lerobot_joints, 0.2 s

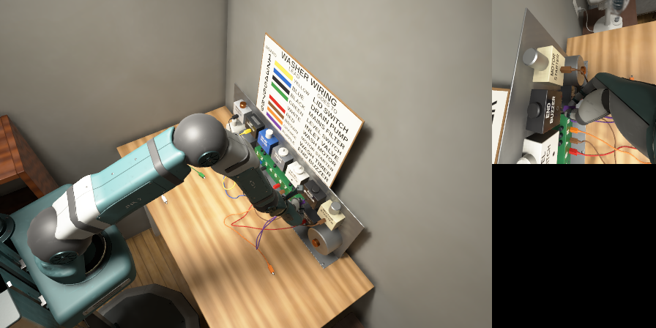R joints 20 54 103 -15 118, 663 -192 189, 85 26 -46, -18 -68 -71, 0, tips 14 37 124, 16 58 125, 7 45 63. Torso joints 860. Base. Camera 110 -425 1134, 44 40 -80, 73 -68 7
{"j1.pos": 19.7, "j2.pos": 54.3, "j3.pos": 103.2, "j4.pos": -15.0, "j5.pos": 118.3, "grip.pos": 0, "thumb_x.pos": 14.4, "thumb_y.pos": 37.4, "thumb_z.pos": 123.8, "index_x.pos": 15.9, "index_y.pos": 57.8, "index_z.pos": 125.1, "middle_x.pos": 6.6, "middle_y.pos": 44.5, "middle_z.pos": 63.0, "t1.pos": 859.5, "forward.pos": 0.0, "left.pos": 0.0, "turn_left.pos": 0.0}

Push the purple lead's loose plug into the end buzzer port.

{"j1.pos": 19.7, "j2.pos": 54.7, "j3.pos": 102.6, "j4.pos": -15.3, "j5.pos": 117.6, "grip.pos": 0, "thumb_x.pos": 17.0, "thumb_y.pos": 61.4, "thumb_z.pos": 113.1, "index_x.pos": 20.8, "index_y.pos": 33.0, "index_z.pos": 113.2, "middle_x.pos": 6.6, "middle_y.pos": 44.5, "middle_z.pos": 62.9, "t1.pos": 859.6, "forward.pos": 0.0, "left.pos": 0.0, "turn_left.pos": 0.0}
